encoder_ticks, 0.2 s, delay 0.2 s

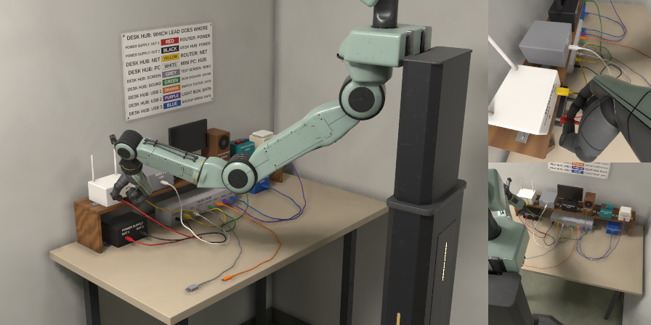R joints -24 48 59 -26 -97 137, 801 209 951, 55 25 -80, -22 -88 -42, 0, tips 23 42 129, 25 66 132, 8 54 76, -14 52 67. Torso joints 645. Base. Camera -712 1601 1760, 56 -76 -32, -80 -59 0
1777,2593,2721,1757,943,3607,0,23,42,129,25,66,132,8,54,76,-14,52,67,645,0,0,2048

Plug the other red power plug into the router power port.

1780,2603,2698,1753,957,3609,0,24,54,123,27,53,124,8,55,74,-14,53,65,645,0,0,2048
